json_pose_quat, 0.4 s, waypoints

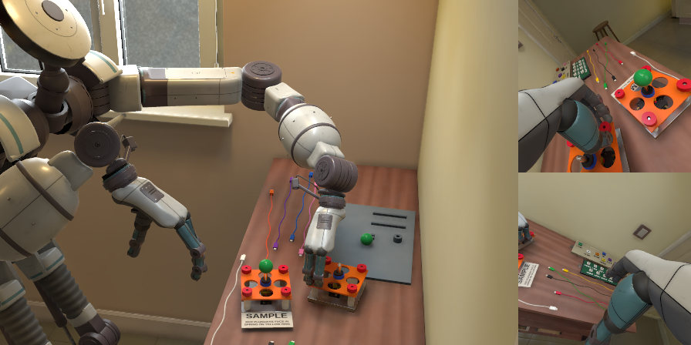R 619 -331 318, 0 0 -100, 100 0 0, 119, tips 21 -14 152, 30 130 154, 6 130 155. L 791 67 74, 0 0 -100, -20 98 0, 15, tips 20 -40 153, 34 -75 154, 9 -75 154. Base. Camera 1216 -1279 1059, -35 82 -45, 92 40 1
{"right": {"position": [0.619, -0.331, 0.318], "rotation": [0.000, 0.707, 0.707, 0.000], "gripper": 0.119, "thumb": [0.021, -0.014, 0.152], "index": [0.030, 0.130, 0.154], "middle": [0.006, 0.130, 0.155]}, "left": {"position": [0.791, 0.067, 0.074], "rotation": [0.002, 0.099, -0.995, 0.001], "gripper": 0.015, "thumb": [0.020, -0.040, 0.153], "index": [0.034, -0.075, 0.154], "middle": [0.009, -0.075, 0.154]}, "base": [0.000, 0.000, 0.000]}

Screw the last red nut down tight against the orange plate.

{"right": {"position": [0.618, -0.331, 0.319]}, "left": {"position": [0.789, 0.068, 0.073], "rotation": [0.002, 0.329, -0.944, -0.003], "gripper": 0.020, "thumb": [0.020, -0.037, 0.153], "index": [0.034, -0.080, 0.155], "middle": [0.009, -0.079, 0.154]}}
